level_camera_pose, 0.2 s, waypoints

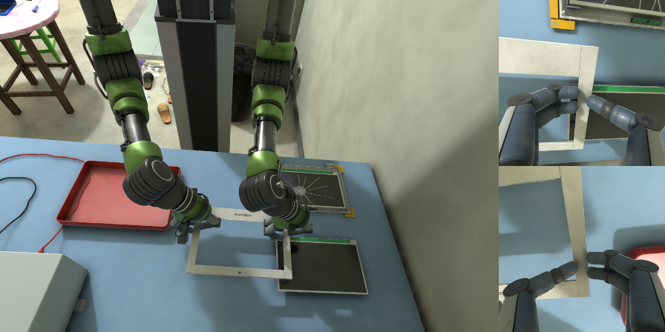R -83 659 272, 2 100 0, -100 2 4, 9, tips 0 -13 129, 12 13 131, -12 13 131. L 158 659 263, 9 100 0, 100 -9 -4, 9, tips 0 15 130, 12 -11 131, -12 -11 131. Base. Camera 712, 7 80 60, 100 -9 0
R479665318502600500400502504009t500500500i500500500m500500500 L539665316509600500600491496009t500500500i500500500m500500500 B500500500

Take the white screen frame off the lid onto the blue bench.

R461668300502600500400502502000t500518487i500484490m500484490 L520668298509600500600491500000t500479484i500514491m500515491 B500499500
